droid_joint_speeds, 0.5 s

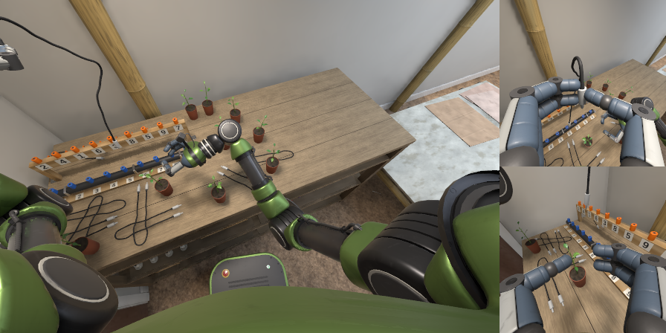R joints -28 19 100 79 -96 41, 481 226 1081, 22 93 -30, 97 -24 -3, 27, tips 0 -23 129, 12 22 131, -12 22 131. L joints 49 54 131 112 -106 105, 475 338 1436, 88 -32 -34, -36 -93 -6, 5, tips 0 10 127, 12 -11 130, -12 -12 130. Torso joints 618. Base. Camera 99 -8 1608, 51 -7 -86, -13 -99 0

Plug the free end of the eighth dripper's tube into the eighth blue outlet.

[-0.18, 0.50, -0.77, 0.14, 0.16, -0.13, 0.78, 0.000, 0.000, 0.000, 0.000, 0.000, 0.000, 0.000, 0.000, 0.000, 0.00, 0.00, 0.01, 0.01, 0.01, 0.01, 1.00, 0.000, 0.000, 0.000, 0.000, 0.000, 0.000, 0.000, 0.000, 0.000, 0.000, 0.000, 0.000, 0.000]
